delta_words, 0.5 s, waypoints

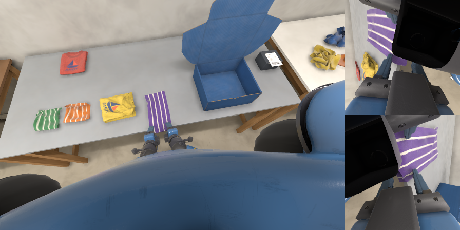R -23 793 258, -26 68 68, -9 -72 69, 55. L -116 793 235, -4 69 73, 19 72 -67, 55. Base. Camera 1594, 0 92 40, 100 0 0

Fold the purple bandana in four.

R left 1 up 9 away 10 tipaway 5 tipleft 1 L left 2 up 8 away 9 tipaway 6 tipleft 1 B500500500
